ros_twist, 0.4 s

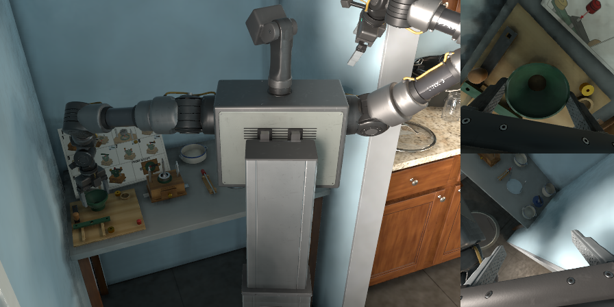R 217 -225 714, 52 20 -83, 85 -22 48, 110. L 299 712 61, 0 0 -100, 79 -61 0, 95. Base. Camera -1101 55 1201, 83 6 -55, 6 -100 -3

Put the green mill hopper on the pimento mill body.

right_twist: {linear: {x: 0.000, y: 0.000, z: 0.000}, angular: {x: 0.00, y: 0.00, z: 0.00}}
right_gripper: {position: 0.110}
left_twist: {linear: {x: 0.001, y: -0.001, z: 0.218}, angular: {x: 0.00, y: 0.00, z: 0.00}}
left_gripper: {position: 0.085}
cmd_vel: {linear: {x: 0.000, y: 0.000}, angular: {z: 0.000}}
